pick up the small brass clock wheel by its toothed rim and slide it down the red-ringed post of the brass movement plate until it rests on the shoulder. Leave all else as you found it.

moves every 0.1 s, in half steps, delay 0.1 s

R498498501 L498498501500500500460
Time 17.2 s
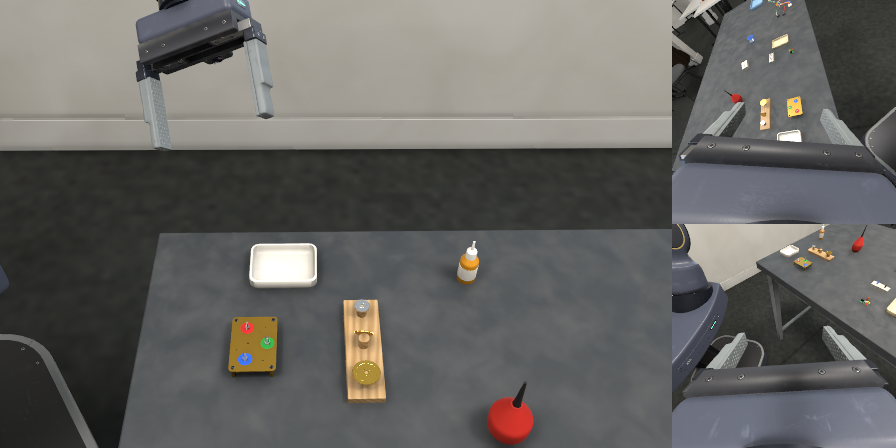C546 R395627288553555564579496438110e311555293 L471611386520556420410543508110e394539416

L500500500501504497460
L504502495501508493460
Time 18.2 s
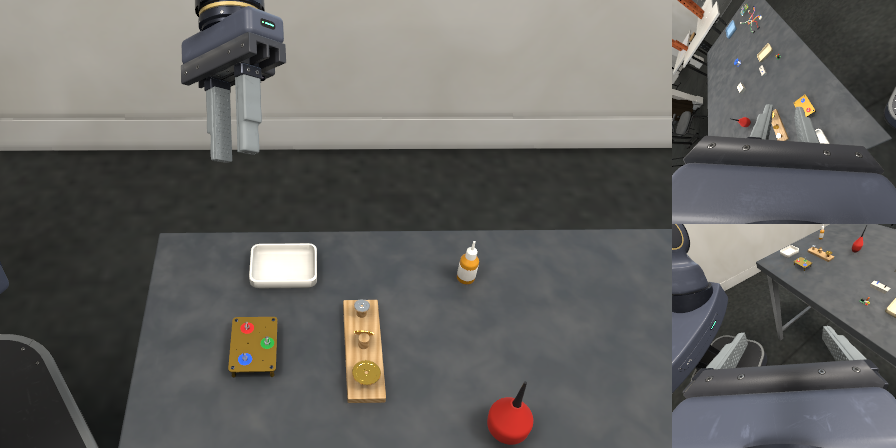C546 R395627288553555564579496438110e311555293 L478615379504558418434563541032e408543419

L514508483505528479500
L514510483505528479500
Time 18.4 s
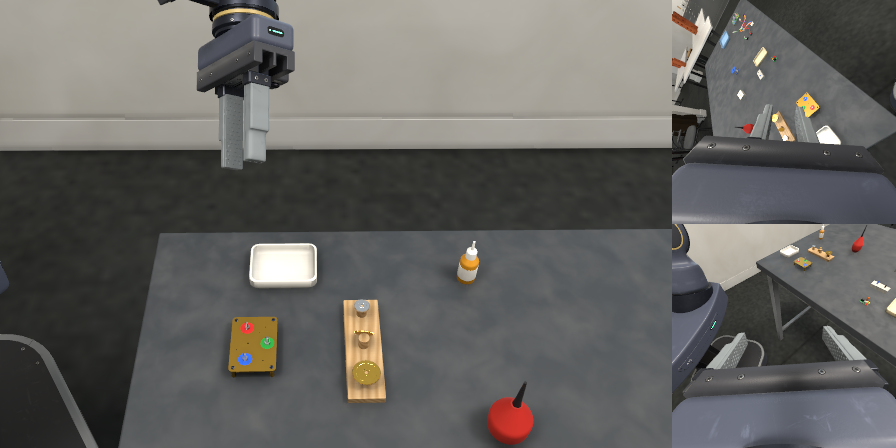C546 R395627288553555564579496438110e311555293 L480616377500559419444566549032e411544420

L516510482505528479500
L516510482505530479500
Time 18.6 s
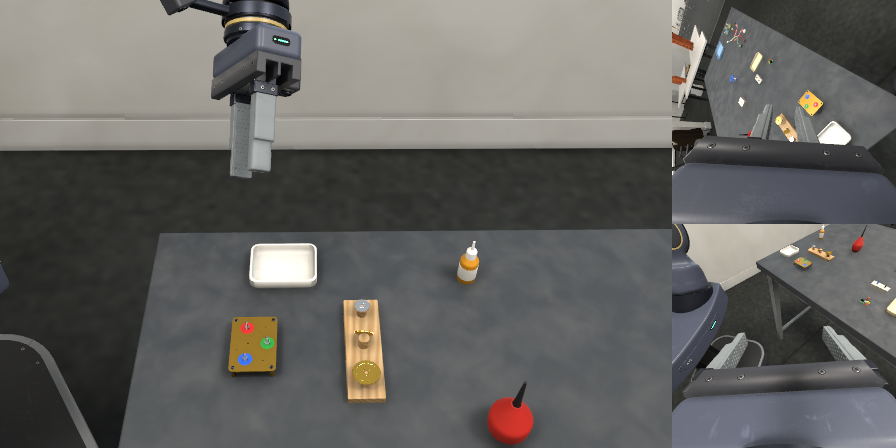C546 R395627288553555564579496438110e311555293 L482617375496561421454569556032e415545420

L516510482505530479500
L514510483505528479500
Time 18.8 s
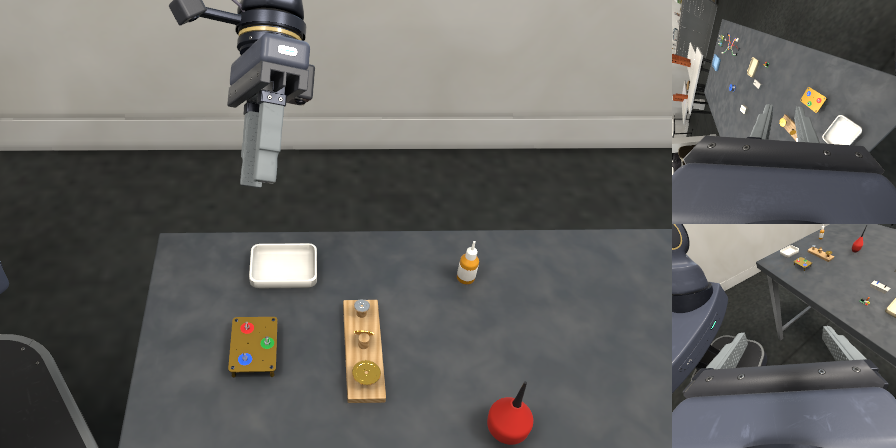C546 R395627288553555564579496438110e311555293 L484618373491562422466572561032e418547420

L514510483506528478500
L516510484506528478500
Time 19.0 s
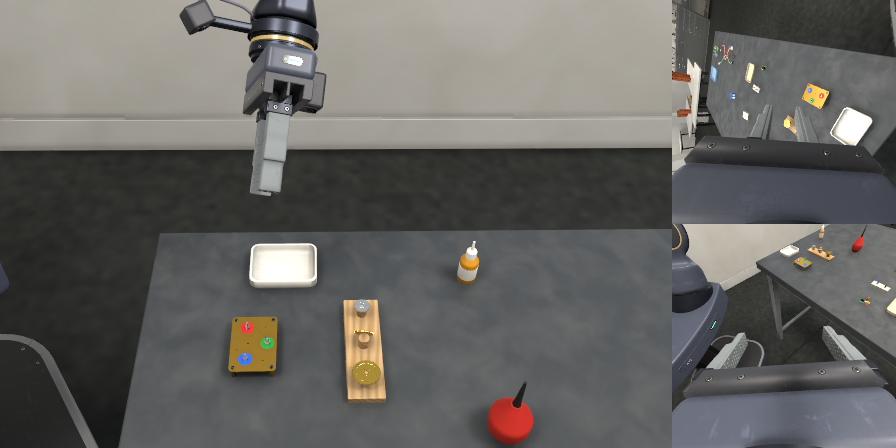C546 R395627288553555564579496438110e311555293 L485620371488565425479572566032e421549420

L516510482505528479500
L514512483505530479500
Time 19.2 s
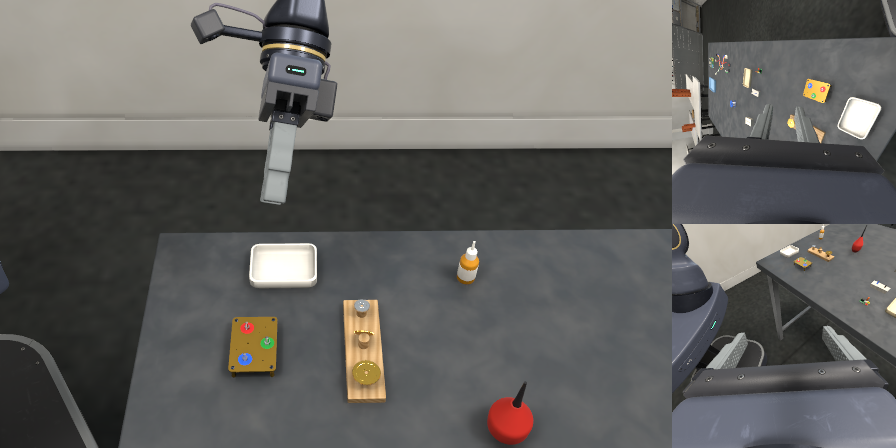C546 R395627288553555564579496438110e311555293 L488621369485568428495572569032e424550420

L515512485505528479500
L516512484505528479500
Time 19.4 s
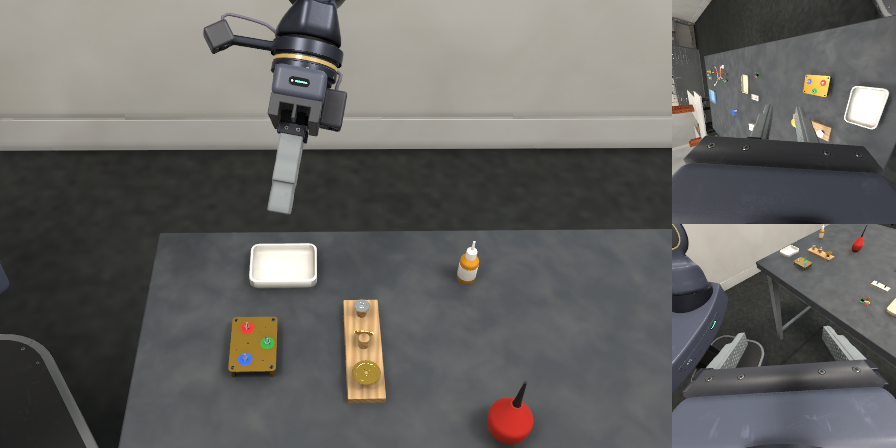C546 R395627288553555564579496438110e311555293 L489623368483570430505571570032e427552419

L515512485505528479500
L514514483506530481500
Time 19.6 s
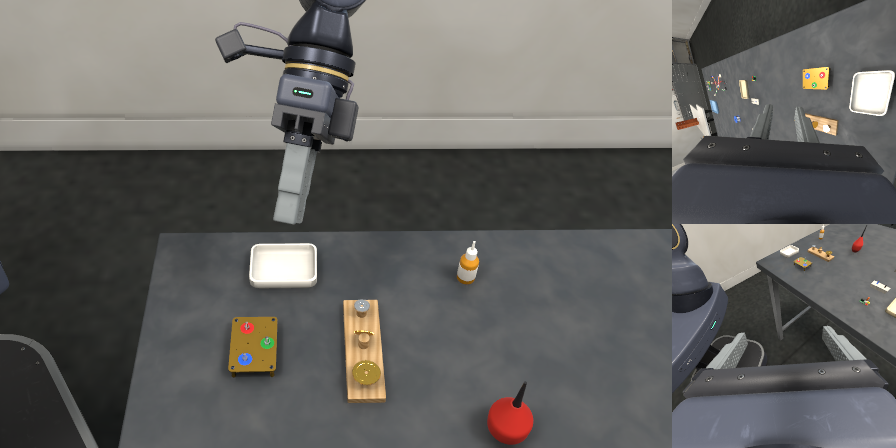C546 R395627288553555564579496438110e311555293 L491624366481572434518569570032e430554418

L515514485506530478500
L515514485505528479500
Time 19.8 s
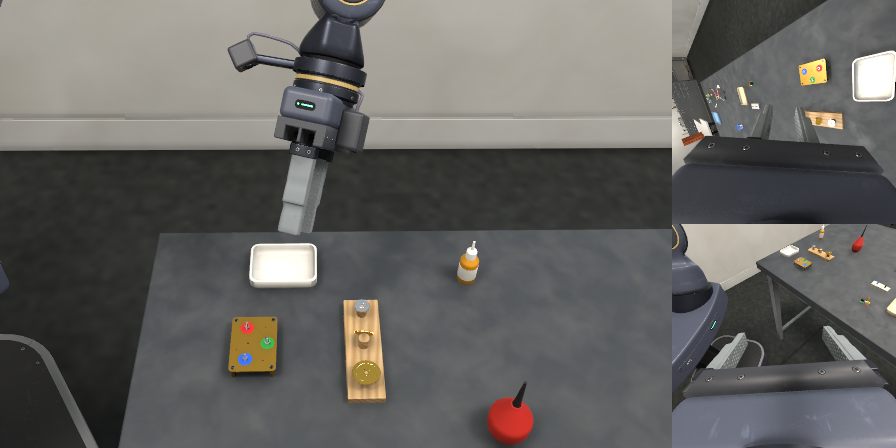C546 R395627288553555564579496438110e311555293 L493626364479575438531566569032e433556417

L515514485505528479500
L515514485505528479500
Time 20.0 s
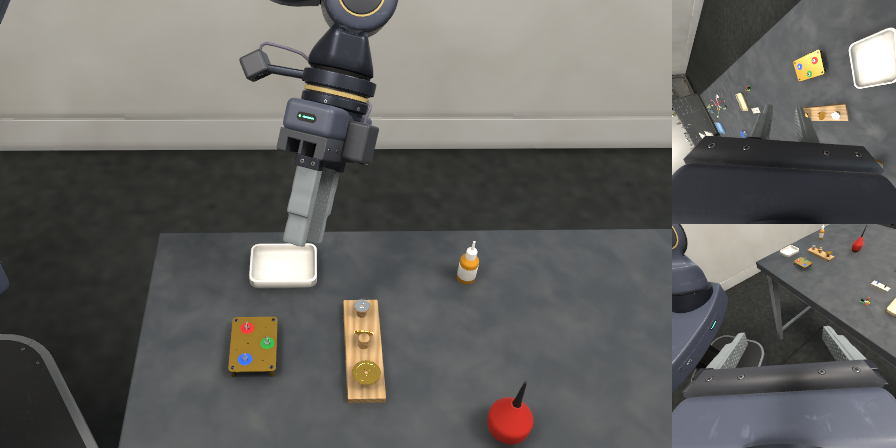C546 R395627288553555564579496438110e311555293 L495628363478578441543562566032e435557416

L516516487506530478500
L516518487506530478500
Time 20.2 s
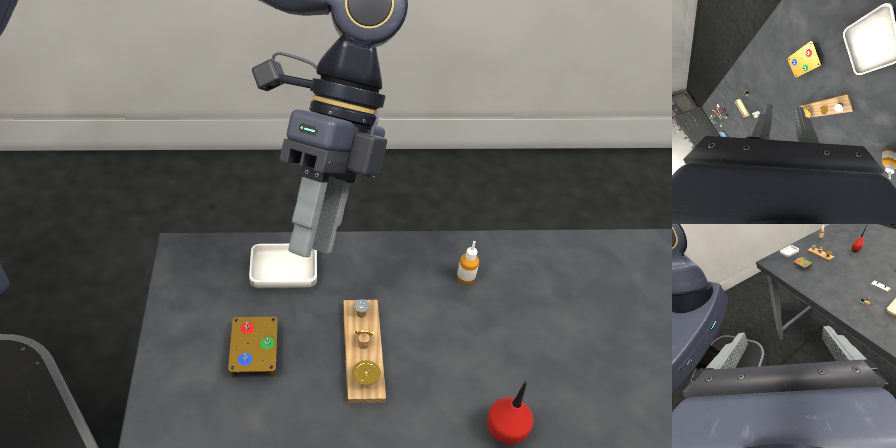C546 R395627288553555564579496438110e311555293 L497630361478581445555557562032e437559414

L516518487505528479500
L517518489505528479500
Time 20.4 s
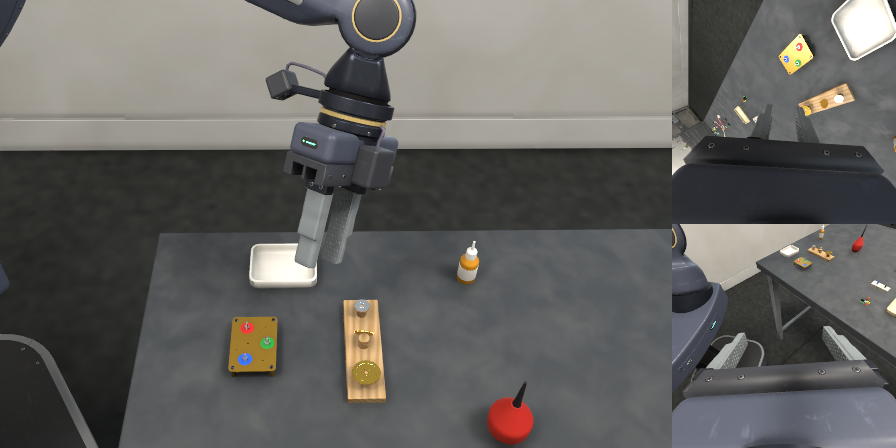C546 R395627288553555564579496438110e311555293 L499632360479583449565551556032e440561413

L515518490505530479500
L515520490505530479500
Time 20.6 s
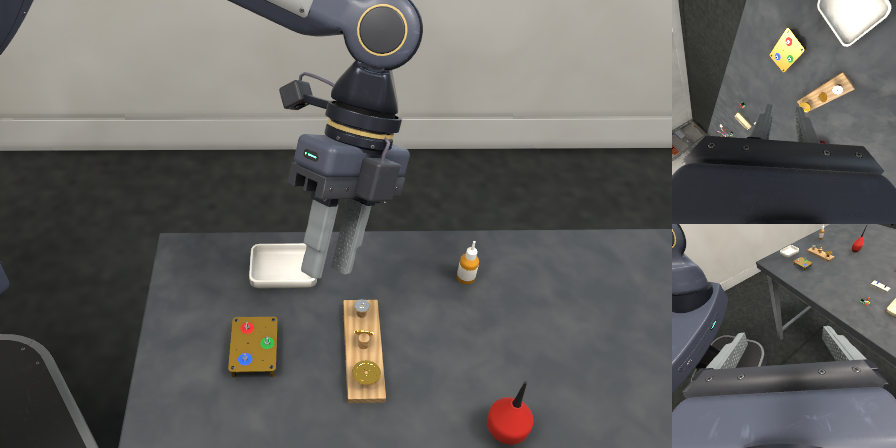C546 R395627288553555564579496438110e311555293 L501634358480586453575545549032e441562412

L516520491505530479500
L517520493505528479500
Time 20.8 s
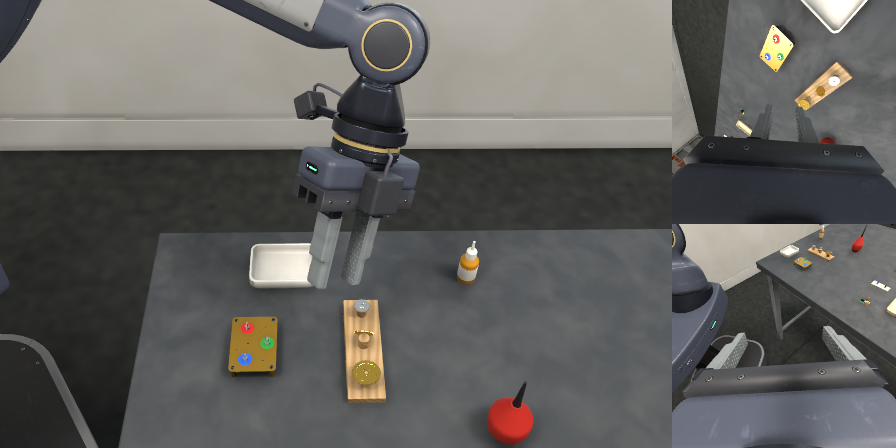C546 R395627288553555564579496438110e311555293 L503637357481588457585536539032e443564410

L515522494506528478500
L513524495506528478500
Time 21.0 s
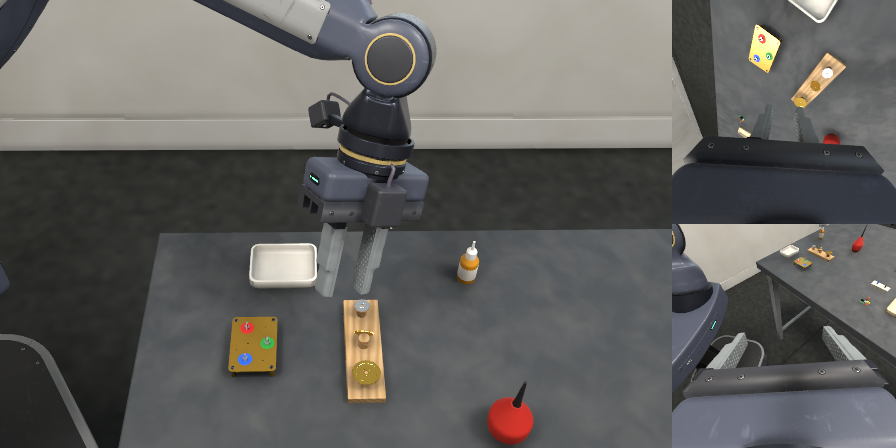C546 R395627288553555564579496438110e311555293 L505639357483590460589531532032e444565409

L512524498504528478500
L512526501504530478500
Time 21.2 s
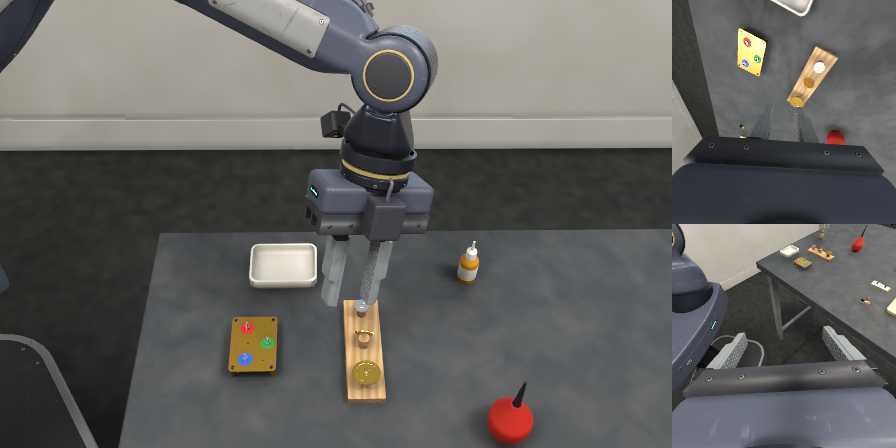C546 R395627288553555564579496438110e311555293 L507642356488592464596521520032e445565408

L511526503505530479500
L511526503505530479500e508510502
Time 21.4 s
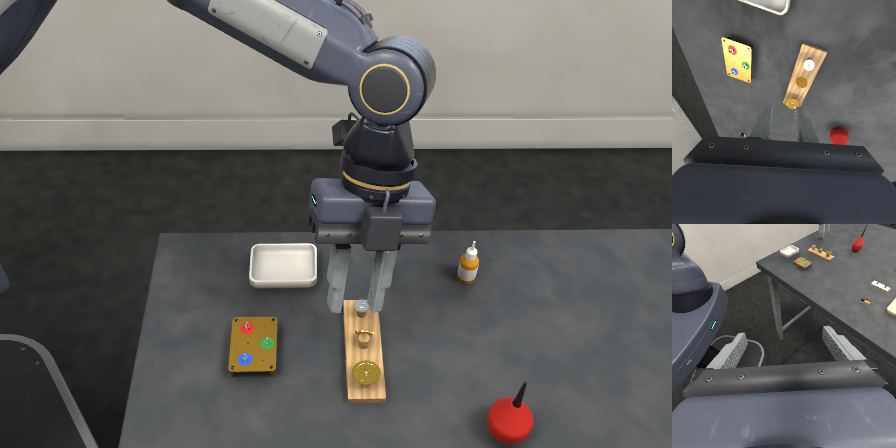C546 R395627288553555564579496438110e311555293 L508645356490593466598515512032e445566408

L510524506505528479500
L507524510506526481500
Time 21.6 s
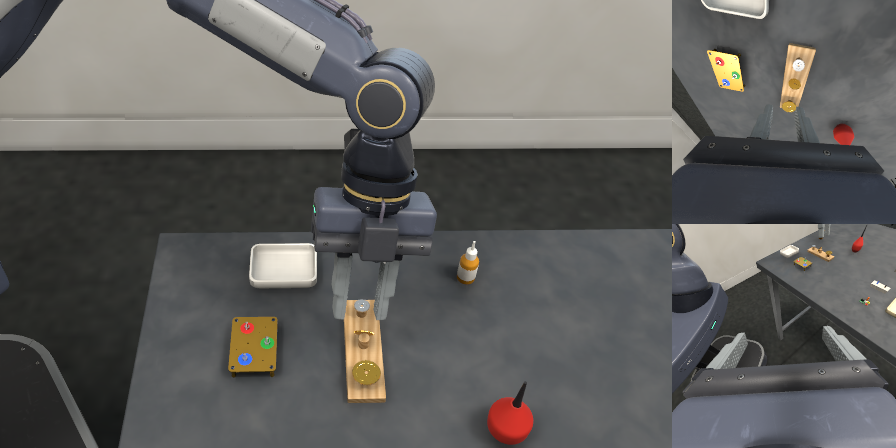C546 R395627288553555564579496438110e311555293 L509648357493595468600508502032e446567409

L506524511506520485500
L505530513501512490500
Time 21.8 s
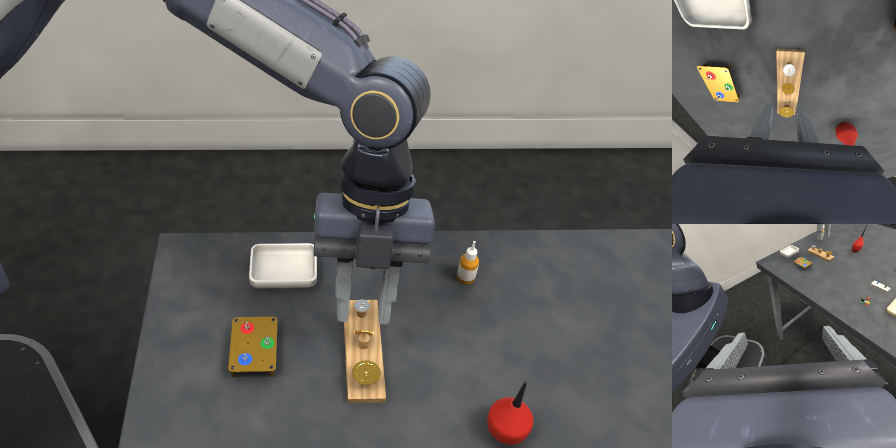C546 R395627288553555564579496438110e311555293 L510651358496596471600502494032e446567409

L504528516500506496500
L501522515
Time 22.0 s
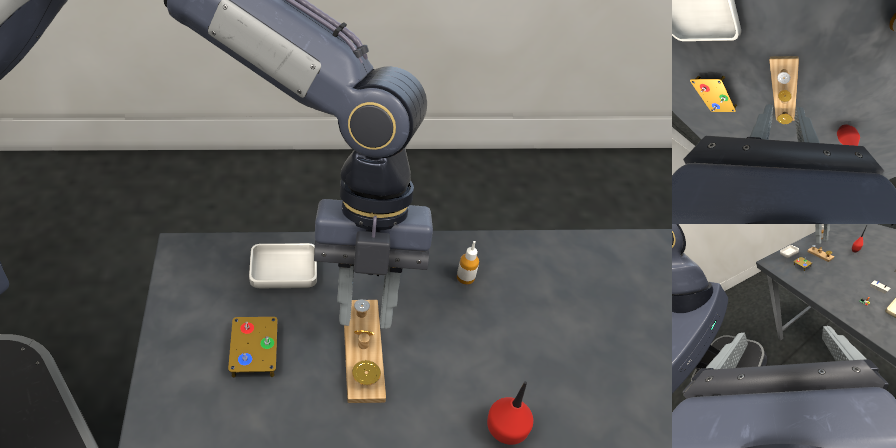C546 R395627288553555564579496438110e311555293 L511654359497596471600500491032e447568409

L499512510
hold
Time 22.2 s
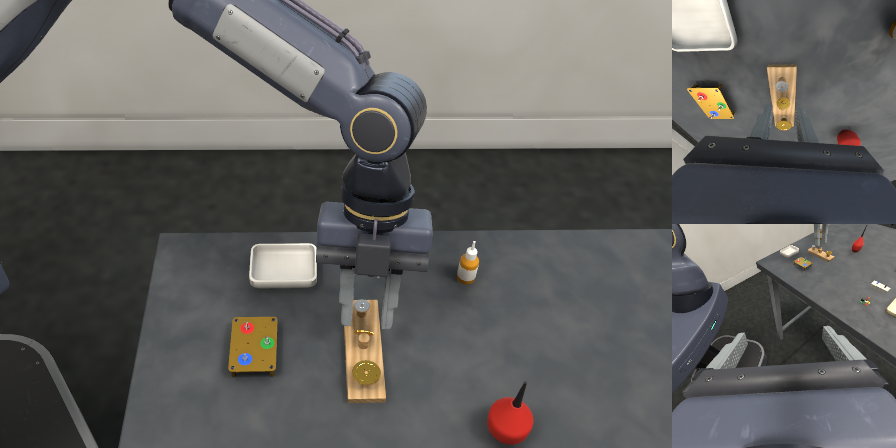C546 R395627288553555564579496438110e311555293 L511656361497596471600500491032e447569410

hold
hold
hold
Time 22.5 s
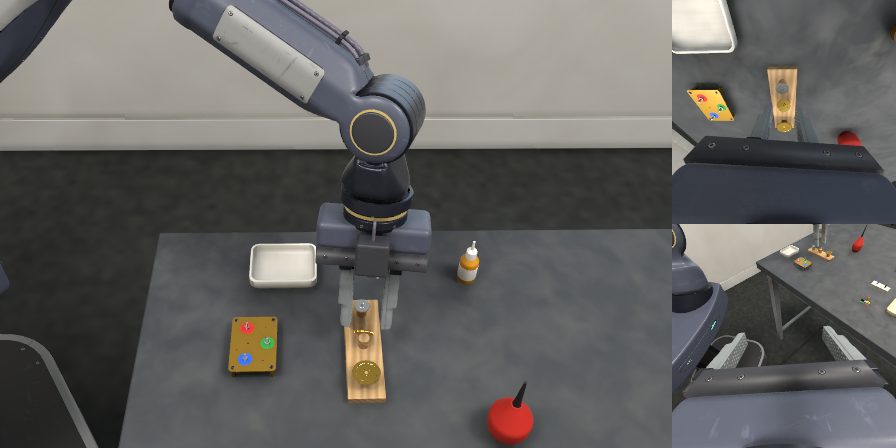C546 R395627288553555564579496438110e311555293 L511656361497596471600500491032e447569410

hold
L496496500
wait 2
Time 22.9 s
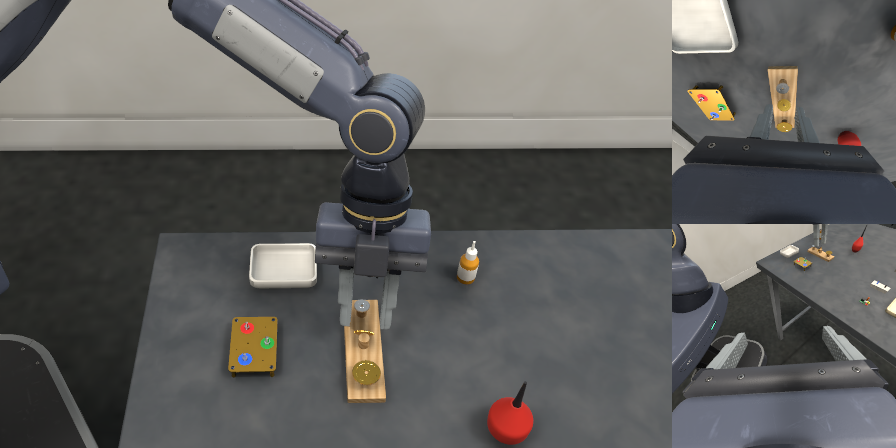C546 R395627288553555564579496438110e311555293 L510656361497596471600500491032e447569410

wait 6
L497502504499500498500
L497506506497502499500
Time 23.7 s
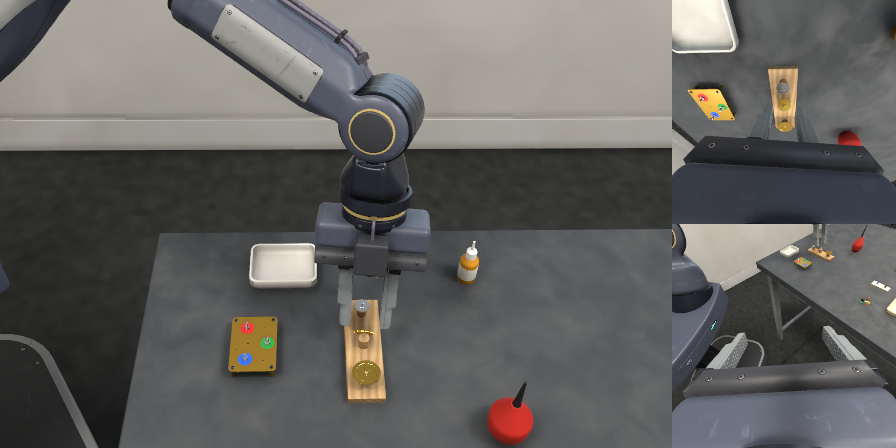C546 R395627288553555564579496438110e311555293 L510656361497596471600500491032e447569410

L497512506496502500500
L497516506496502500500
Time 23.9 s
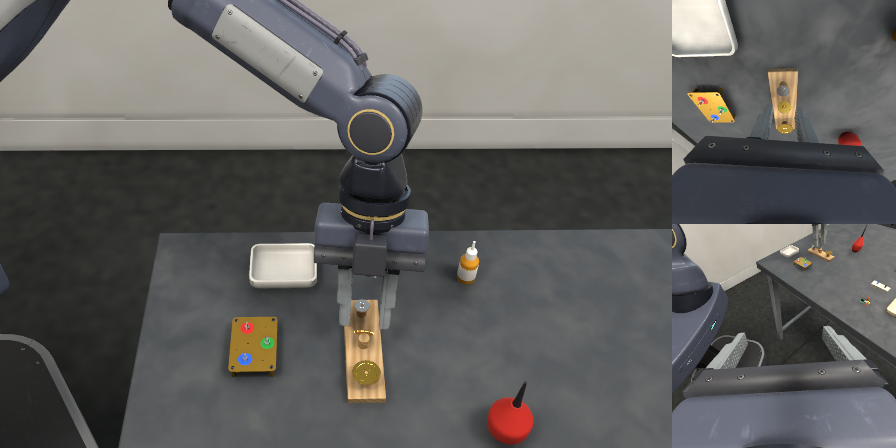C546 R395627288553555564579496438110e311555293 L510657361497595469600500490032e448569411

L497516504
L498512501
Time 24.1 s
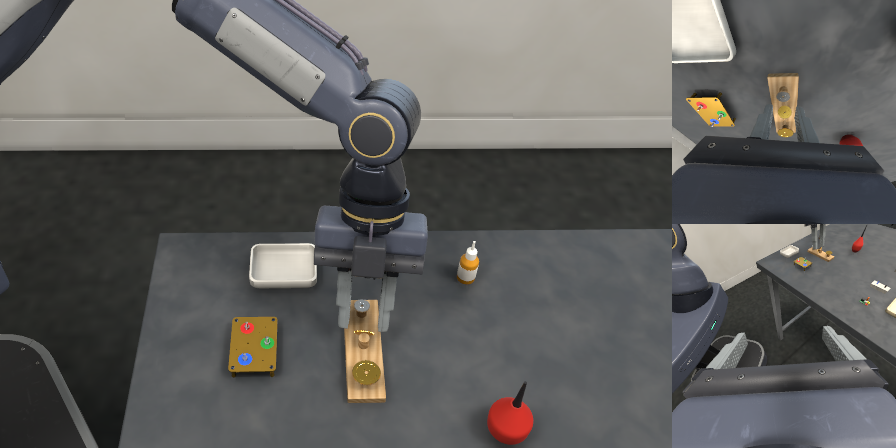C546 R395627288553555564579496438110e311555293 L510660362497595468599500490032e448570412

L498506501
L498502501
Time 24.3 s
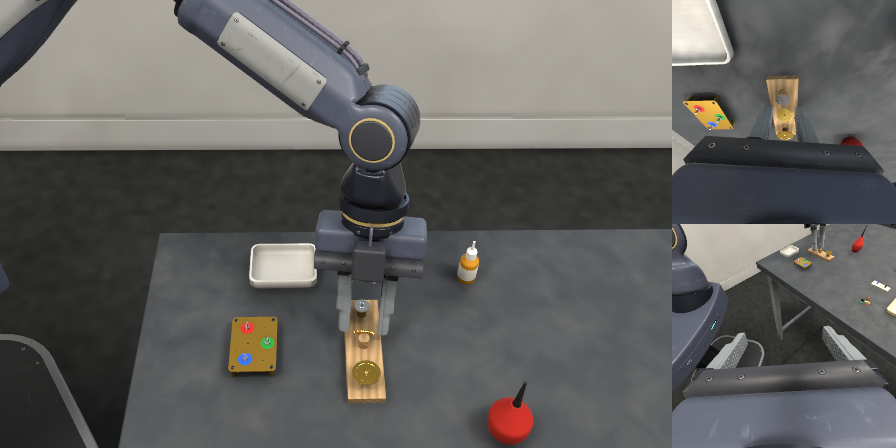C546 R395627288553555564579496438110e311555293 L510661362497595468599500490032e448570411

hold
hold
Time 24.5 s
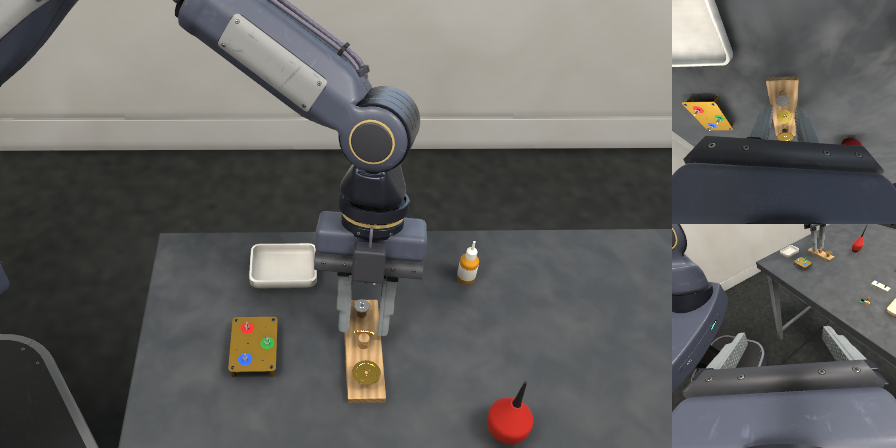C546 R395627288553555564579496438110e311555293 L510661362497595468599500490032e449571411

hold
L498498501500500500497
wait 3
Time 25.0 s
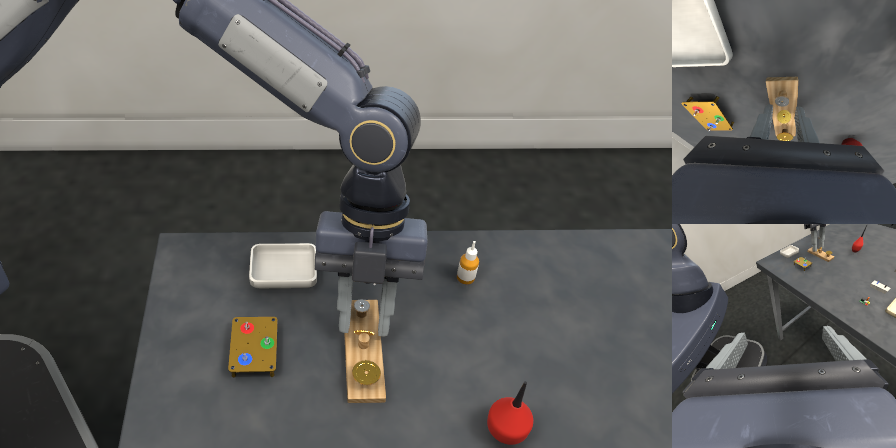C546 R395627288553555564579496438110e311555293 L510661362497595468599500490029e449571411

L496498500500500500497
hold
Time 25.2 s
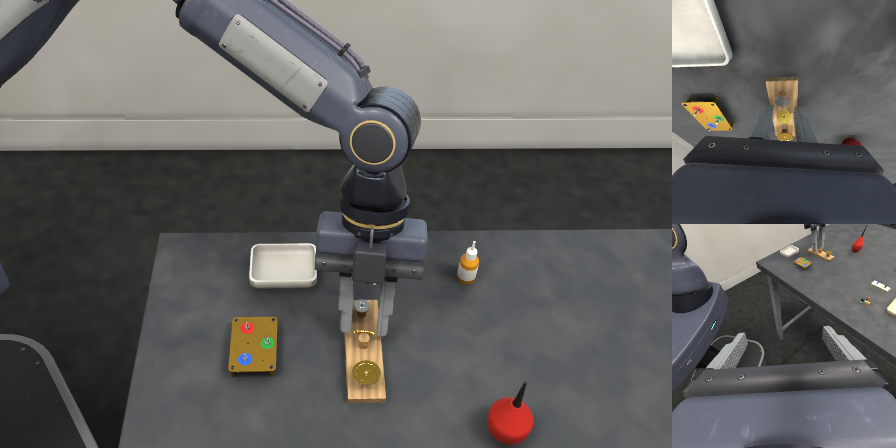C546 R395627288553555564579496438110e311555293 L510661362497595468599500490026e449571411

L498498501500500500497
hold
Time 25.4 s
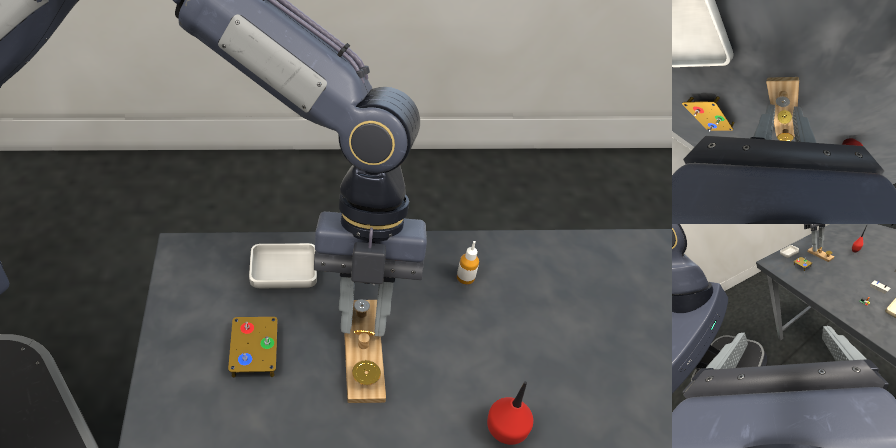C546 R395627288553555564579496438110e311555293 L510661362497595468599500490023e449571411

L498498501500500500497
hold
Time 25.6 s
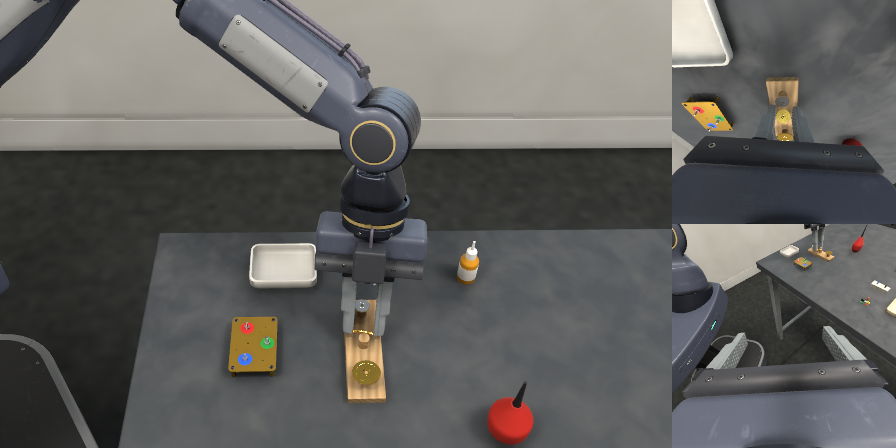C546 R395627288553555564579496438110e311555293 L510661362496595468599500490021e449571411

L497496499499500498497
hold
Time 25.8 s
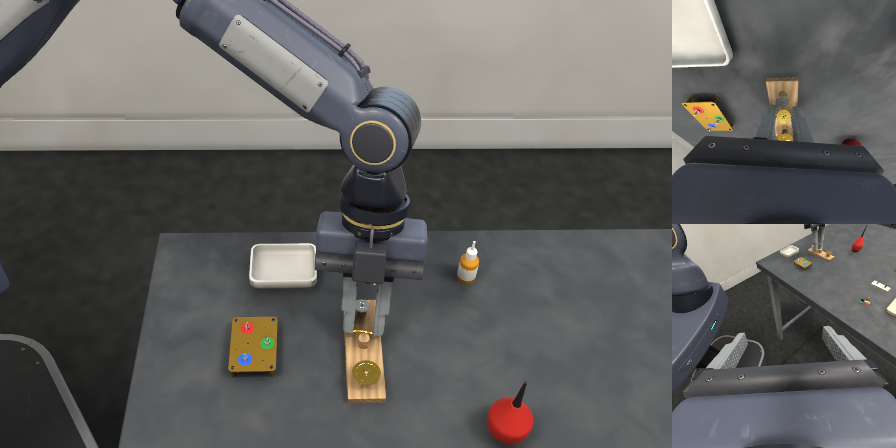C546 R395627288553555564579496438110e311555293 L510661362497595468599500490021e449571412

L497498499500500500497
L498498501
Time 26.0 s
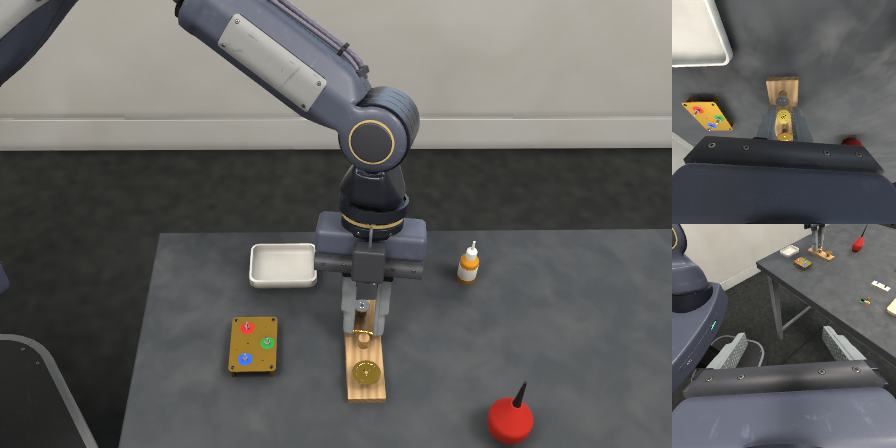C546 R395627288553555564579496438110e311555293 L510661362497595468599500490021e449571412

hold
hold
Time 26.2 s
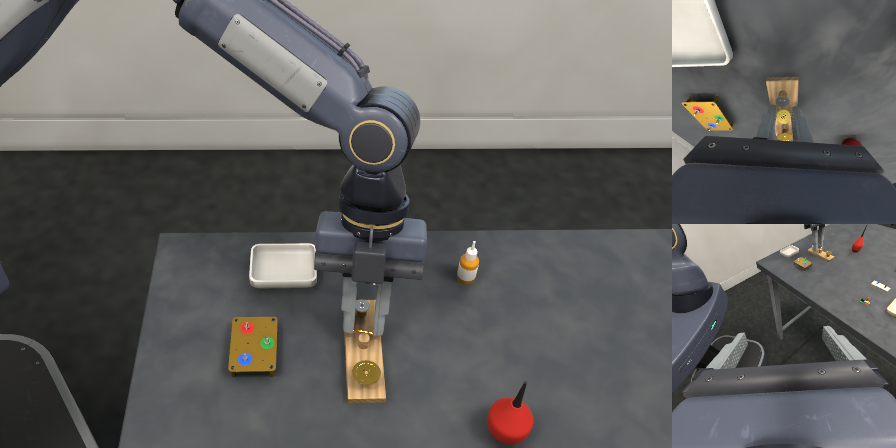C546 R395627288553555564579496438110e311555293 L510661362497595468599500490021e449571411

L496484500
L496472500
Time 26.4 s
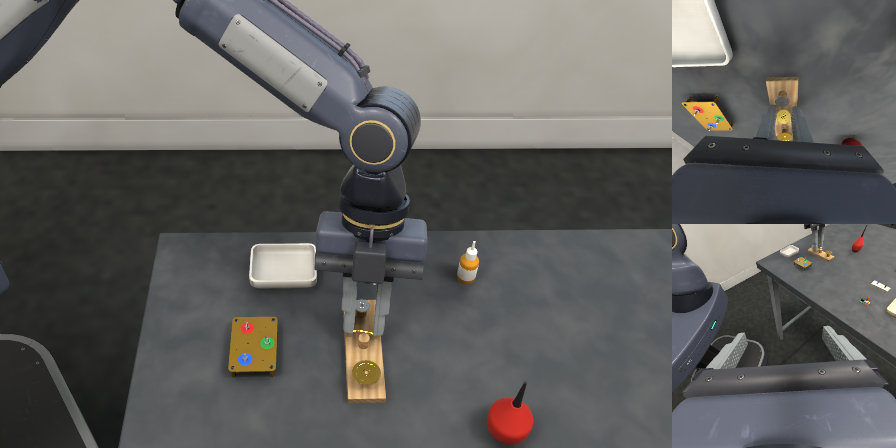C546 R395627288553555564579496438110e311555293 L510660362497595468599500490021e448570412

L496468500503504496500
L495472503508510493500
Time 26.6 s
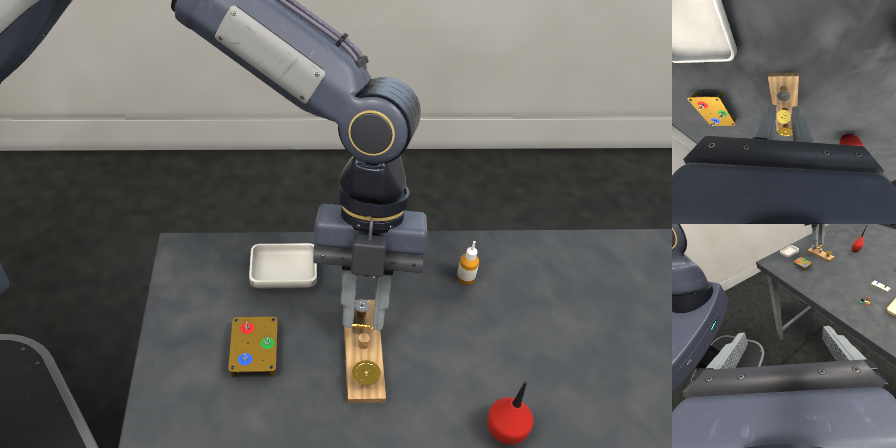C546 R395627288553555564579496438110e311555293 L510657362497595469599499489021e447569411

L490476503515516490500
L483478502518518488500
